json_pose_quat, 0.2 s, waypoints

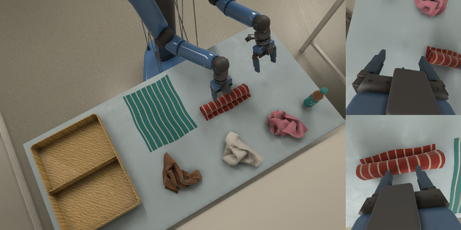R 579 -18 76, 27 0 -96, 0 -100 0, 66. L 554 252 107, 55 0 -84, 7 -100 5, 94. Base. Camera 934 -429 1318, -29 11 -95, 48 88 -4
{"right": {"position": [0.579, -0.018, 0.076], "rotation": [0.001, 0.991, 0.000, 0.136], "gripper": 0.066}, "left": {"position": [0.554, 0.252, 0.107], "rotation": [0.012, 0.958, 0.042, 0.285], "gripper": 0.094}, "base": [0.000, 0.000, 0.000]}

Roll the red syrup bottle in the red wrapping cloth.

{"right": {"position": [0.569, -0.018, 0.071], "rotation": [0.002, 0.990, 0.000, 0.138]}, "base": [0.000, 0.000, -0.001]}
